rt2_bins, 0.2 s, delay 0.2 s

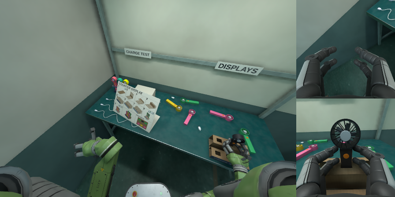R 363 -564 107, 92 -39 -8, -39 -92 0, 35, tips 18 -25 146, 18 26 146, -18 26 146, -18 -25 146. L 321 339 211, 28 77 -58, 59 -61 -53, 45, tips 18 30 147, 18 -31 147, -18 -31 147, -18 31 147. Base. Camera 112 -2 771, 71 -1 -70, -2 -100 0

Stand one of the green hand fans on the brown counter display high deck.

0 116 133 129 127 129 129 164 128 124 128 128 132 128 128 132 128 128 124 128 128 128 128 128 128 128 165 128 128 128 128 128 128 128 128 128 128 128 128 128 128 128
